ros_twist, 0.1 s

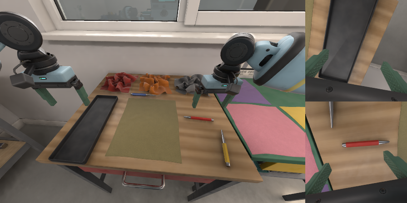R 553 -228 856, 0 0 -100, 0 100 0, 110. L 522 294 899, 0 0 -100, 0 100 0, 110. Base. Head 0 42. Camera 247 1 1148, 74 0 -67, 0 -100 0

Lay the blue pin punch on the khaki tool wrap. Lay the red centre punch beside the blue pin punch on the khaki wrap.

right_twist: {linear: {x: 0.000, y: 0.000, z: 0.000}, angular: {x: 0.00, y: 0.00, z: 0.00}}
right_gripper: {position: 0.110}
left_twist: {linear: {x: 0.000, y: 0.000, z: 0.000}, angular: {x: 0.00, y: 0.00, z: 0.00}}
left_gripper: {position: 0.110}
cmd_vel: {linear: {x: 0.079, y: 0.120}, angular: {z: -0.16}}
head: {pan: 0.00, tilt: 0.00}
